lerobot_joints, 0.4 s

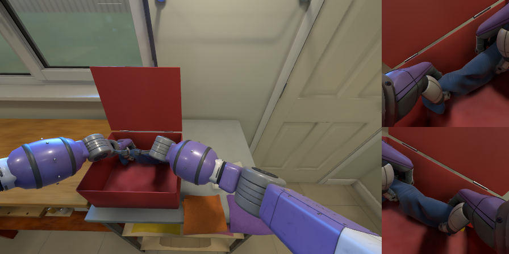R joints 54 -1 -72 69 11 -66 74, 493 135 892, 2 16 -99, 100 0 2, 21, tips 14 28 125, 21 63 126, 4 66 125, -13 61 122. L joints 61 58 -83 92 39 -38 58, 491 270 891, 0 -8 -100, -100 1 0, 3, tips 16 -41 122, 21 -60 125, 4 -58 124, -12 -56 122. Torso joints 540. Base. Head 0 42. Camera 86 0 1442, 74 0 -67, 0 -100 0
{"right_j1.pos": 54.0, "right_j2.pos": -1.2, "right_j3.pos": -71.7, "right_j4.pos": 69.0, "right_j5.pos": 10.7, "right_j6.pos": -66.4, "right_j7.pos": 73.9, "right_grip.pos": 22, "right_thumb_x.pos": 14.4, "right_thumb_y.pos": 28.4, "right_thumb_z.pos": 125.3, "right_index_x.pos": 20.8, "right_index_y.pos": 63.2, "right_index_z.pos": 125.8, "right_middle_x.pos": 4.1, "right_middle_y.pos": 66.0, "right_middle_z.pos": 125.1, "right_ring_x.pos": -12.8, "right_ring_y.pos": 60.6, "right_ring_z.pos": 122.4, "left_j1.pos": 61.4, "left_j2.pos": 57.5, "left_j3.pos": -83.2, "left_j4.pos": 92.1, "left_j5.pos": 39.1, "left_j6.pos": -38.4, "left_j7.pos": 57.8, "left_grip.pos": 3, "left_thumb_x.pos": 15.9, "left_thumb_y.pos": -40.6, "left_thumb_z.pos": 122.2, "left_index_x.pos": 21.0, "left_index_y.pos": -59.7, "left_index_z.pos": 124.8, "left_middle_x.pos": 4.2, "left_middle_y.pos": -58.0, "left_middle_z.pos": 123.9, "left_ring_x.pos": -12.4, "left_ring_y.pos": -56.1, "left_ring_z.pos": 122.1, "t1.pos": 540.0, "forward.pos": 0.0, "left.pos": 0.0, "turn_left.pos": 0.0, "pan.pos": -0.1, "tilt.pos": 41.9}

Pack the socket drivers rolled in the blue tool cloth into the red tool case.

{"right_j1.pos": 52.5, "right_j2.pos": -1.0, "right_j3.pos": -72.8, "right_j4.pos": 69.2, "right_j5.pos": 9.3, "right_j6.pos": -65.7, "right_j7.pos": 75.4, "right_grip.pos": 6, "right_thumb_x.pos": 14.6, "right_thumb_y.pos": 32.3, "right_thumb_z.pos": 124.6, "right_index_x.pos": 20.8, "right_index_y.pos": 62.5, "right_index_z.pos": 125.2, "right_middle_x.pos": 4.1, "right_middle_y.pos": 65.9, "right_middle_z.pos": 125.1, "right_ring_x.pos": -12.0, "right_ring_y.pos": 58.6, "right_ring_z.pos": 122.0, "left_j1.pos": 59.1, "left_j2.pos": 57.6, "left_j3.pos": -83.0, "left_j4.pos": 92.2, "left_j5.pos": 36.2, "left_j6.pos": -37.2, "left_j7.pos": 59.9, "left_grip.pos": 0, "left_thumb_x.pos": 16.3, "left_thumb_y.pos": -46.0, "left_thumb_z.pos": 120.4, "left_index_x.pos": 20.8, "left_index_y.pos": -54.6, "left_index_z.pos": 123.3, "left_middle_x.pos": 4.2, "left_middle_y.pos": -57.3, "left_middle_z.pos": 123.6, "left_ring_x.pos": -12.4, "left_ring_y.pos": -55.8, "left_ring_z.pos": 122.0, "t1.pos": 540.1, "forward.pos": 0.0, "left.pos": -0.2, "turn_left.pos": 0.0, "pan.pos": -0.1, "tilt.pos": 41.9}
